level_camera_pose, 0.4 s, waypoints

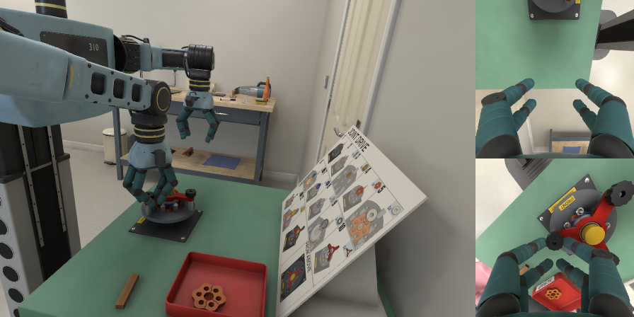R -165 305 540, 1 100 0, 75 -1 66, 21, tips 18 -18 130, 19 19 131, -19 10 128, -19 -10 128. L -102 228 803, 0 100 0, -98 0 20, 60, tips 18 38 131, 19 -38 131, -19 -38 131, -19 38 131. Base. Camera 403, 3 34 94, 100 -9 0
R459576385501600500575499566021t500500500i500500500m500500500r500500500 L474557451500600500402500520060t500500500i500500500m500500500r500500500 B500500500

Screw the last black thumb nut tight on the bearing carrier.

R454576384500600499595499469005t500510497i500483493m500493497r500507497
